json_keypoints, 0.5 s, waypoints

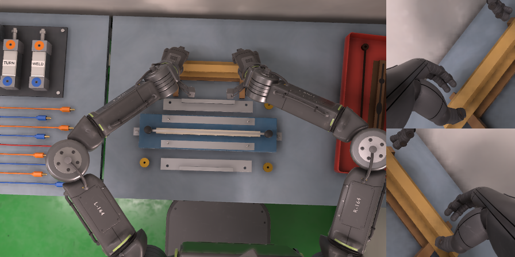R 612 -14 53, -1 0 -100, 96 27 0, 35, tips 12 16 105, 20 63 105, 5 63 105, -8 34 55, -18 33 50. L 612 161 54, -1 0 -100, -96 27 1, 35, tips 12 -16 104, 20 -63 105, 5 -63 105, -8 -34 55, -18 -33 50. Base. Camera 300 108 1240, 11 1 -99, 3 -100 0
{"right": {"points": [612.2, -14.3, 173.4, 585.3, -21.7, 53.6, 638.0, -6.9, 53.3], "thumb": [12.4, 15.6, 104.8], "index": [20.4, 62.9, 105.2], "middle": [5.2, 62.9, 105.4], "ring": [-7.9, 33.5, 55.3], "little": [-17.5, 32.5, 49.7]}, "left": {"points": [612.8, 160.5, 173.6, 585.5, 168.0, 53.8, 638.6, 153.4, 53.4], "thumb": [12.4, -15.7, 104.3], "index": [19.9, -63.4, 105.2], "middle": [4.8, -63.3, 105.1], "ring": [-8.1, -33.9, 55.2], "little": [-18.3, -33.0, 50.4]}, "base": [0.0, 0.0, 0.000]}

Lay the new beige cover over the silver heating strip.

{"right": {"points": [615.9, -14.2, 146.7, 590.1, -21.1, 26.6, 642.7, -6.9, 26.8], "thumb": [12.5, 15.3, 104.8], "ring": [-7.9, 33.6, 54.8], "little": [-17.3, 32.5, 49.6]}, "left": {"points": [617.7, 157.9, 147.5, 590.8, 165.2, 27.6, 644.1, 150.8, 27.4], "thumb": [12.5, -15.5, 104.4], "ring": [-8.2, -33.6, 54.5], "little": [-18.2, -33.0, 50.5]}, "base": [0.0, -0.1, 0.000]}
